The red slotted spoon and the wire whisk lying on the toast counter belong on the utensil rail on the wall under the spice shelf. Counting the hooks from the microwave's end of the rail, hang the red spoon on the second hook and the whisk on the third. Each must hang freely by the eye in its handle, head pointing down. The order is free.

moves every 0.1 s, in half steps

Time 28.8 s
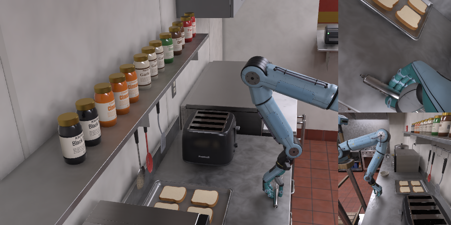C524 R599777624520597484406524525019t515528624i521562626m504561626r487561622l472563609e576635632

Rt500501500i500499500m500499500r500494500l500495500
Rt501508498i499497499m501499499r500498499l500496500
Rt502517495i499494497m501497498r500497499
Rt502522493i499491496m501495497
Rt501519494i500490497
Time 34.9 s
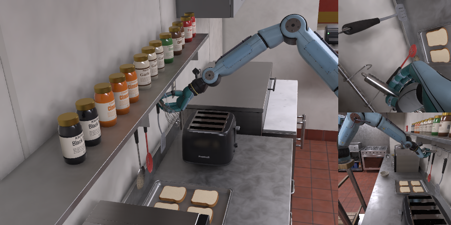C524 R479669654402492480488598519015t515530624i521560626m504560626r487558622l472557609e617601655

hold
R501498497
hold
hold
R503498497
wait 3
R498504501502500499500
R497512503504500501500
R495516506504500501500
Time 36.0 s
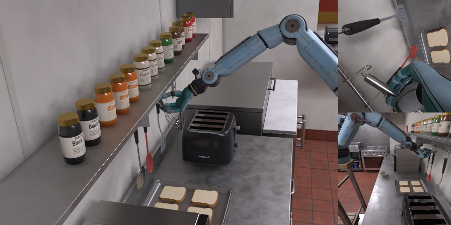C524 R479670654402493480489597520015t515530624i521560626m504560626r487558622l472557609e617601655

R497516503504500501500
R498514501
R500514500503500501500
R502516499505500503500
R502518499509498503500
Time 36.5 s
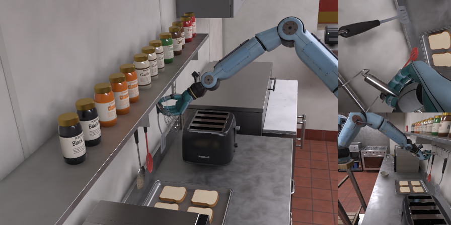C524 R478674655402492480488597523015t515530624i521560626m504560626r487558622l472557609e615604656

R501522502515496508500
R499524504521496512500
R501528508528496516500e486524509
R501528508533494519500e483524507
R499528509536494520500e482528508
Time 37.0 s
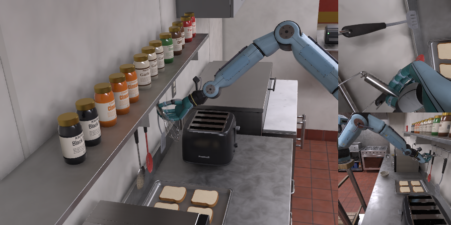C524 R478679656404487475478590538015t515530624i521560626m504560626r487558622l472557609e612608658

R498526513536494520500
R498528513536494520500
R497526516536494520500
R495524516536494520500
R495522516536494520500
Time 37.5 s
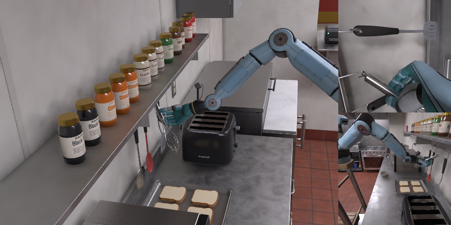C524 R477685660408481466464573558015t515530624i521560626m504560626r487558622l472557609e609616661

R493520517536494520500
R493518519536494520500
R492518521536494520500
R490516522536494520500
R489514524536494520500
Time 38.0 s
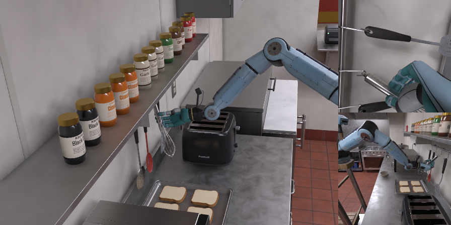C524 R475690664413478456451548573015t515530624i521560626m504560626r487558622l472557609e605627664

R487512525536494520500
R484512524536494520500
R484510524536494520500
R483508524536494520500
R483504526536494520500
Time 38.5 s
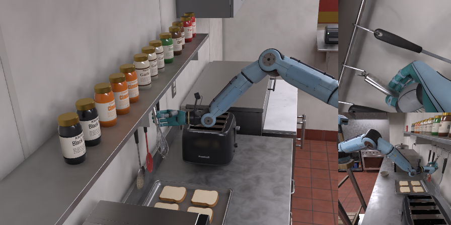C524 R472693669419479446442520579015t515530624i521560626m504560625r487558622l472557609e601639666

R483504524535494518500
R484502522531496518500
R486500515525496513500
R489500512518498509500
R494498506510498505500
